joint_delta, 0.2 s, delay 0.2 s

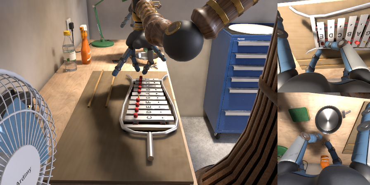R joints 85 73 -98 110 71 -89 -24, 547 -518 177, 0 0 -100, 65 76 0, 23, tips 0 -21 179, 143 0 160, 0 21 179, -145 0 158. L joints 13 49 -83 98 49 -101 29, 538 -120 98, 0 1 -100, -66 75 1, 24, tips 0 22 179, 146 0 158, 0 -22 179, -145 0 158. Torso joints 524. Base. Camera 534 932 499, 1 -90 -44, -100 -1 0

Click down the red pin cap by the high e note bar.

R500500499500499500501501t500500500i504500496m500500500r500500500 L494497499493495509499501t500500500i500500500m500499501r500500500 T501 B500500500
